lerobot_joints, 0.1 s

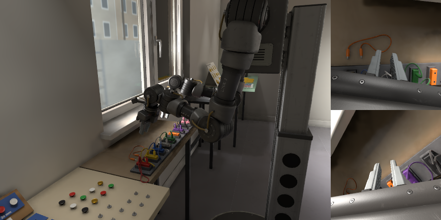R joints 10 -2 -18 103 9 -95 43, 511 -135 844, 30 9 -95, -51 -83 -24, 22. L joints 8 -3 -21 104 13 -89 -4, 513 115 844, 37 -13 -92, -21 -98 5, 22. Torso joints 833. Base. Camera 9 1018 1235, 38 -88 -27, -92 -39 -2
{"right_j1.pos": 9.8, "right_j2.pos": -2.2, "right_j3.pos": -17.8, "right_j4.pos": 102.9, "right_j5.pos": 8.5, "right_j6.pos": -94.7, "right_j7.pos": 42.6, "right_grip.pos": 20, "left_j1.pos": 8.2, "left_j2.pos": -2.5, "left_j3.pos": -20.8, "left_j4.pos": 103.5, "left_j5.pos": 12.9, "left_j6.pos": -88.8, "left_j7.pos": -3.5, "left_grip.pos": 20, "t1.pos": 832.6, "forward.pos": 0.0, "left.pos": 0.0, "turn_left.pos": 0.0}

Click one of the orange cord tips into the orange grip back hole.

{"right_j1.pos": 9.7, "right_j2.pos": -2.2, "right_j3.pos": -17.8, "right_j4.pos": 103.0, "right_j5.pos": 8.5, "right_j6.pos": -94.8, "right_j7.pos": 42.6, "right_grip.pos": 20, "left_j1.pos": 12.2, "left_j2.pos": -2.4, "left_j3.pos": -20.1, "left_j4.pos": 99.9, "left_j5.pos": 13.2, "left_j6.pos": -93.7, "left_j7.pos": -2.8, "left_grip.pos": 20, "t1.pos": 832.6, "forward.pos": 0.0, "left.pos": 0.0, "turn_left.pos": 0.0}
